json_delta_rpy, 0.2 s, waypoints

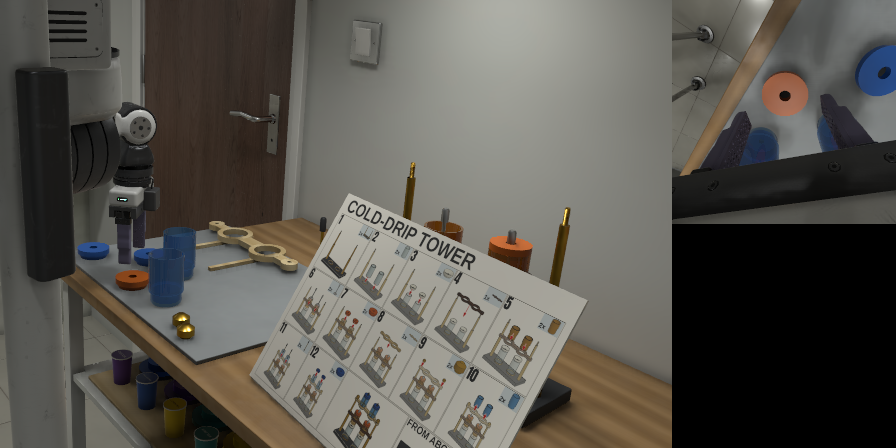R 578 302 79, 0 0 -100, 81 58 0, 75. Base. Camera -218 -710 548, 77 56 -30, 60 -79 8

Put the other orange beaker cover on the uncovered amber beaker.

{"arm": {"position": {"x": 0.6, "y": 0.8, "z": -17.0}, "rotation": {"roll": -0.4, "pitch": -0.4, "yaw": 0.0}}}
